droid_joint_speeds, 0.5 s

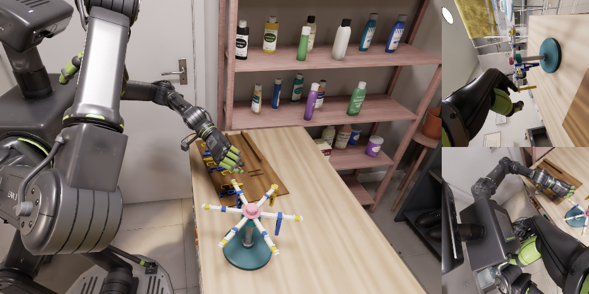R joints 115 38 -55 106 -25 100 -111, 173 -92 526, -82 1 -57, 42 68 -60, 49, tips 15 15 124, 21 79 125, 4 79 125, -12 80 122, -27 82 110. L joints 54 48 -66 118 38 -32 -31, 525 63 181, 83 -12 -55, 4 99 -15, 14, tips 15 -27 124, 15 -68 126, 6 -43 74, -10 -40 66, -21 -39 59. Torso joints 456. Base. Camera 437 -623 759, 3 81 -59, 100 -2 2

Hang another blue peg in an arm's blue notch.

[0.00, 0.00, 0.00, 0.00, 0.00, 0.00, 0.00, 0.48, 0.000, 0.000, 0.000, 0.000, 0.000, 0.000, 0.000, 0.000, 0.000, 0.000, 0.000, 0.000, 0.000, 0.000, 0.000, -0.74, -0.06, 0.17, 0.24, -1.04, -0.52, 0.49, 0.86, 0.000, 0.000, 0.000, 0.000, 0.000, 0.000, 0.000, 0.000, 0.000, 0.000, 0.000, 0.000, 0.000, 0.000, 0.000, 0.000, 0.000, 0.000, 0.000]
